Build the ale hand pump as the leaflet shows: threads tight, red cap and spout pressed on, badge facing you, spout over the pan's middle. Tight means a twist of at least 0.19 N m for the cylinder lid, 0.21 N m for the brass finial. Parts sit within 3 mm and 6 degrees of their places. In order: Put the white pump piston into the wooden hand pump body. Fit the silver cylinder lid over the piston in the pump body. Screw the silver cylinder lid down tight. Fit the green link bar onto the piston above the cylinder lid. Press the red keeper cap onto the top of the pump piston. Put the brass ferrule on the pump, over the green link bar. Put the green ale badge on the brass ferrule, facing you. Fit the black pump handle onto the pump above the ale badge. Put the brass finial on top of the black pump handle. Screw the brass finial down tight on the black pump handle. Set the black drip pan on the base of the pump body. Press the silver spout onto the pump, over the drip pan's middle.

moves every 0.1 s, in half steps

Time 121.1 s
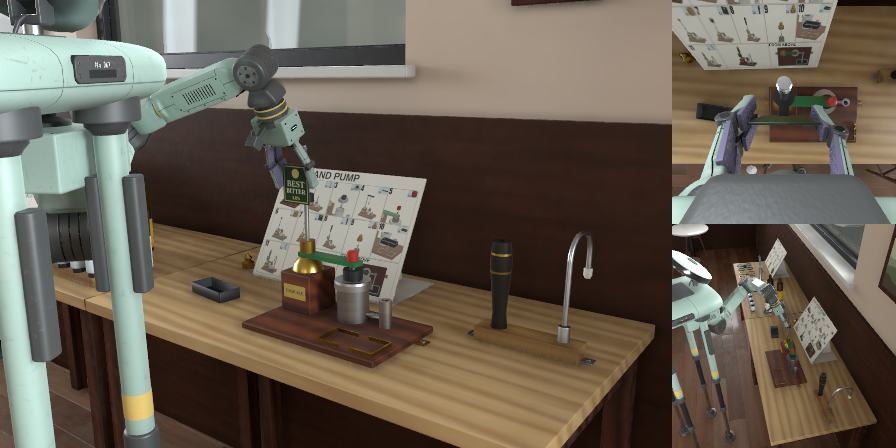C513 R478557597527590533578500438069e384531612

R500578500
R500570500
R498556500
R500544500
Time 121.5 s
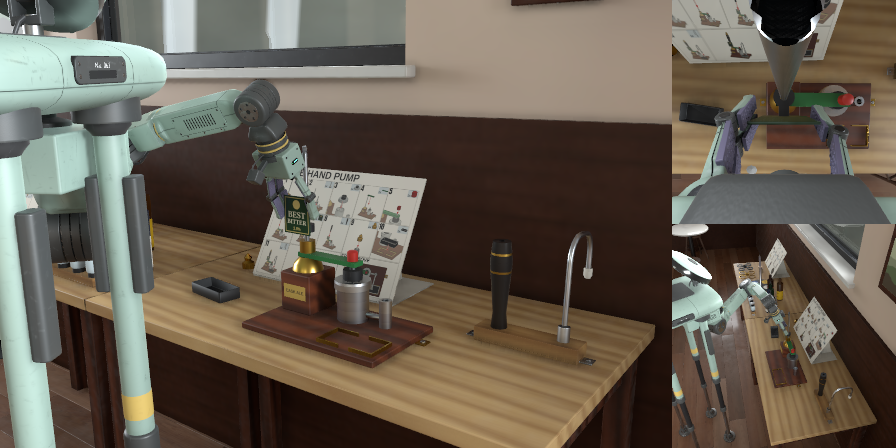C513 R478572597527590533578500438069e382538614

R500524500
R500510498
R500502500
R500500500
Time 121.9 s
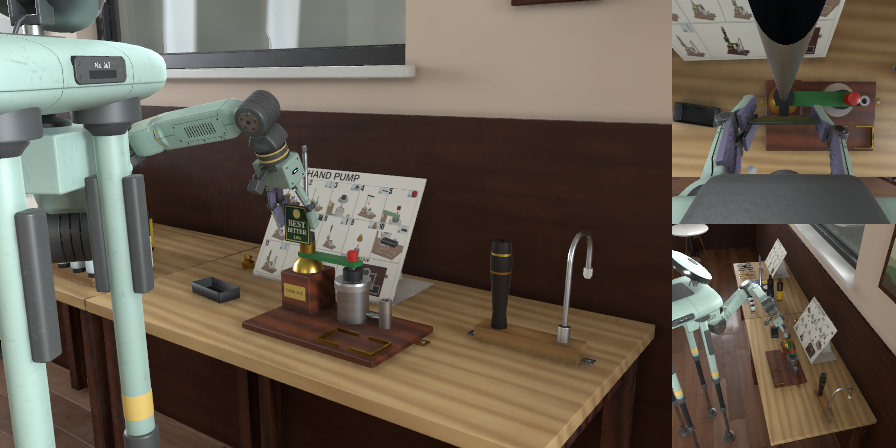C513 R478575597527590533578500438069e382539614

hold
hold
R500500500500500500517
hold
hold
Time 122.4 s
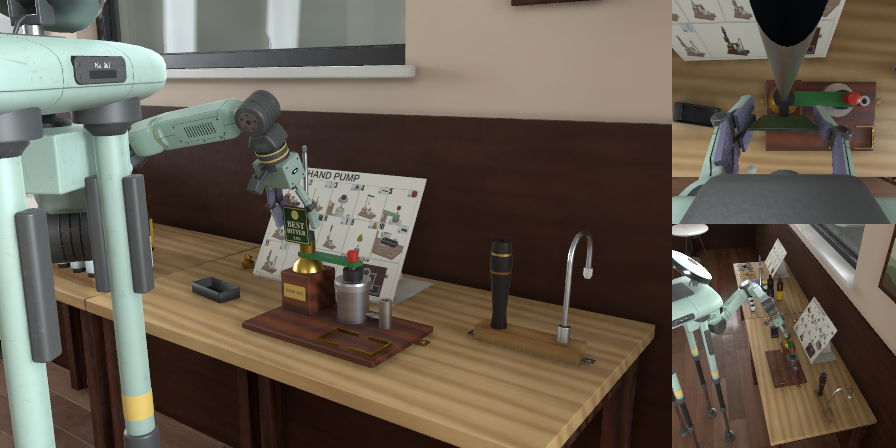C513 R478575597527590533578500438078e382539614

hold
hold
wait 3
R498494498
R496486496
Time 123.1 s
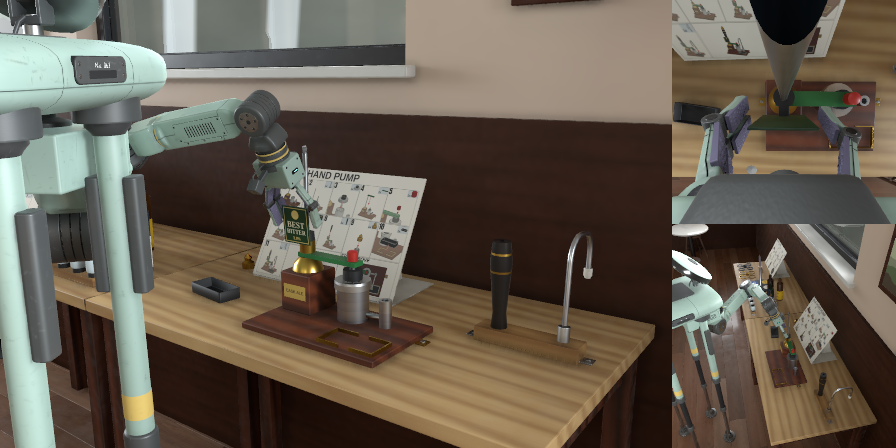C513 R478575597527590533578500438086e382539614

R493476491
R491468485
R492460473500502500500
R499458462502504500482
